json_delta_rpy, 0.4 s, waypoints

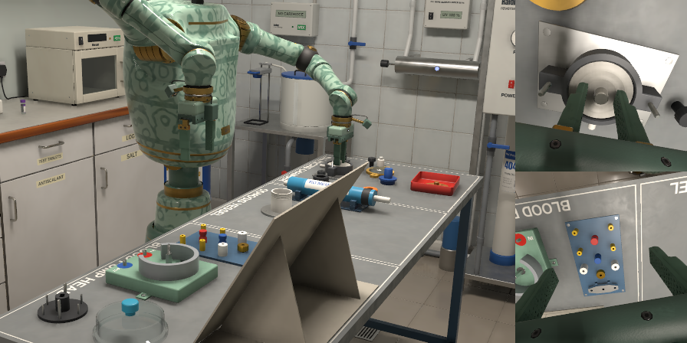R 308 -479 225, 0 0 -100, 0 100 0, 110. L 432 292 45, 0 0 -100, -9 -100 0, 32. Base. Camera 1057 -1883 601, -38 89 -26, 92 40 3

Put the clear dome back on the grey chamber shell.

{"right": {"position": {"x": 0.0, "y": 0.1, "z": 0.0}}, "left": {"position": {"x": 1.3, "y": 0.5, "z": 24.1}, "rotation": {"roll": 0.0, "pitch": 0.6, "yaw": 0.0}}, "base": {"forward": -0.2, "left": 0.1, "turn_left": 0.0}}
